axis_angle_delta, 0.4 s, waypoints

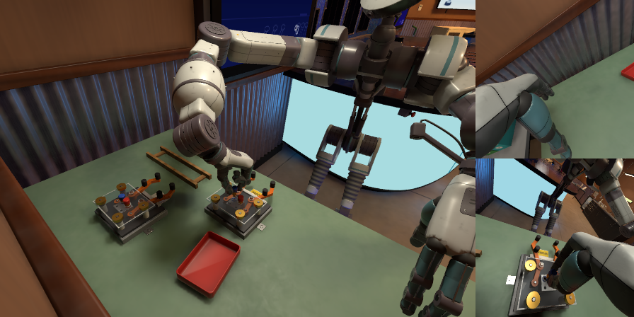R 691 -217 108, -1 1 -100, -87 50 2, 4, tips 23 41 153, 24 74 155, 9 56 78. L 811 219 241, 1 -1 -100, -100 0 -1, 119, tips 21 14 152, 30 -130 154, 6 -130 154. Base. Camera 1167 80 600, -70 -43 -56, -55 84 4

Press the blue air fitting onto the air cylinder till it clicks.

right position: 0.0 0.0 -0.6; gripper: 0.0; thumb: 0.3 1.5 -0.4; index: 0.2 -1.6 -0.6; middle: 0.0 0.0 0.0
left position: 0.0 0.0 0.0; rotation: 0.74 0.62 0.28 0.5; index: 0.0 0.0 0.0; middle: 0.0 0.0 0.0
base: 0.0 0.0 0.0
